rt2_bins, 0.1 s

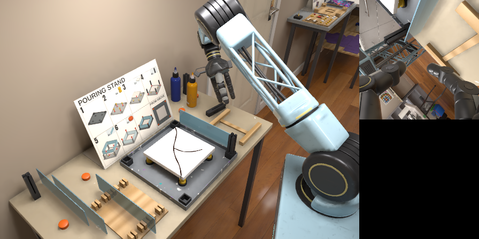R 440 -442 169, -47 53 -70, 6 -78 -63, 35, tips 0 -35 176, 30 124 157, 0 24 178, -30 124 157. Base. Camera 251 622 897, 27 -73 -62, -94 -35 0

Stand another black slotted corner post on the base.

0 131 122 126 123 138 105 200 128 129 128 128 128 128 128 128 128 128 128 128 128 128 128
